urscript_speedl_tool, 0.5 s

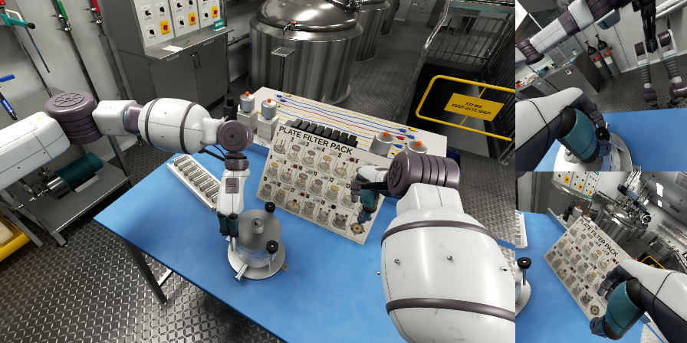R 283 522 431, 1 100 -1, 14 0 99, 47, tips 22 24 153, 30 91 154, 6 92 155. L -63 614 437, 0 100 0, -3 0 100, 23, tips 22 -35 153, 30 -80 154, 6 -76 154. Base. Camera 773, 2 68 73, 100 -2 0

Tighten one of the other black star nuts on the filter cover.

speedl(in_tool([0.000, 0.000, 0.000, 0.00, 0.00, 0.00]), a=5) # right
rq_move(155) # right
set_thumb([0.000, 0.000, 0.000]) # right
set_index([0.000, 0.000, 0.000]) # right
set_middle([0.000, 0.000, 0.000]) # right
speedl(in_tool([0.001, 0.002, 0.000, -0.01, -0.01, 0.69]), a=5) # left
rq_move(242) # left
set_thumb([-0.001, -0.024, -0.011]) # left
set_index([0.000, 0.019, -0.007]) # left
set_middle([-0.001, 0.006, -0.002]) # left
set_base([0.000, 0.000, 0.000])
